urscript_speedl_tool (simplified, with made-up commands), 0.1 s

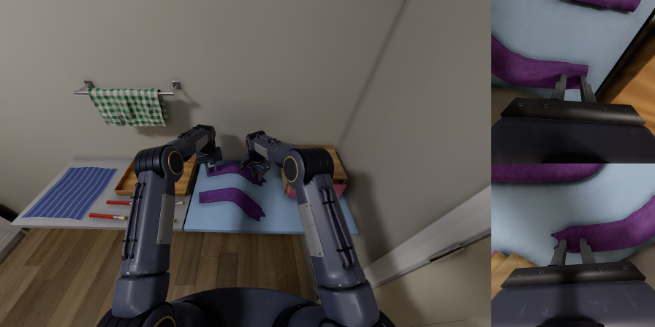R 54 675 578, 5 100 5, -75 0 67, 26. L -167 675 628, -1 100 7, -97 0 -25, 26. Base. Camera 1483, 0 71 70, 100 0 0

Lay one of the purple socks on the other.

right: speedl(in_tool([0.001, 0.007, 0.046, 0.00, 0.00, 0.00]), a=5)
right: rq_move(195)
left: speedl(in_tool([0.004, 0.001, 0.049, 0.00, 0.00, 0.00]), a=5)
left: rq_move(194)
set_base([0.000, 0.000, 0.00])
